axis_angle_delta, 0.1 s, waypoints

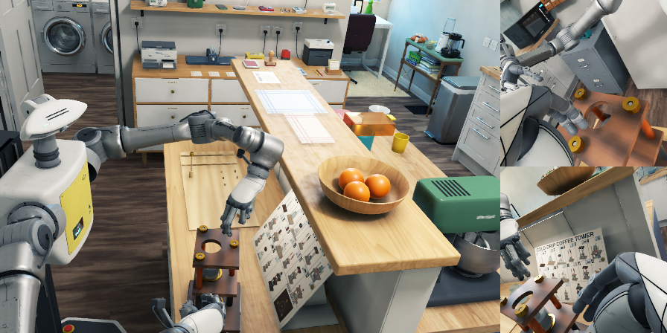R 524 -361 1090, -29 82 -49, 94 33 0, 19, tips 16 33 134, 25 69 135, 6 68 135, -11 69 131. L 604 -62 1103, 0 0 -100, 53 85 0, 81, tips 11 -3 134, 25 -99 135, 7 -100 135, -11 -43 71. Base. Camera 590 -1080 1888, 3 86 -50, 100 1 8

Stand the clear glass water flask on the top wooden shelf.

right position: 0.0 0.0 0.0; rotation: -0.84 -0.41 -0.36 0.8; gripper: 1.9; thumb: 0.0 0.0 0.0; index: 0.0 0.0 0.0; middle: 0.0 0.0 0.0; ring: 0.0 0.0 0.0
left position: 0.3 5.4 -0.7; rotation: 0.01 0.01 1.00 6.5; gripper: 6.1; thumb: 0.1 -2.2 -0.1; index: -0.1 1.1 0.0; middle: 0.0 1.2 -0.1; ring: 0.0 0.0 -0.3
base: 0.0 0.0 -0.1
